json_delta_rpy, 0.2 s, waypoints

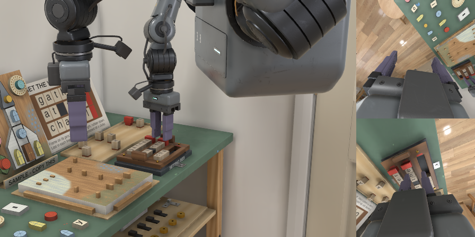R 90 -514 74, 0 0 -100, -63 78 0, 30. L 317 -46 268, 0 0 -100, 0 -100 0, 94. Base. Camera 319 927 587, -18 -94 -31, -98 19 0

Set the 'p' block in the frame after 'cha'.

{"right": {"position": {"x": 6.8, "y": -54.8, "z": 0.0}, "rotation": {"roll": 0.0, "pitch": 0.0, "yaw": -16.1}}, "left": {"position": {"x": 0.0, "y": -0.2, "z": 0.1}}, "base": {"forward": 0.3, "left": 0.0, "turn_left": 0.0}}
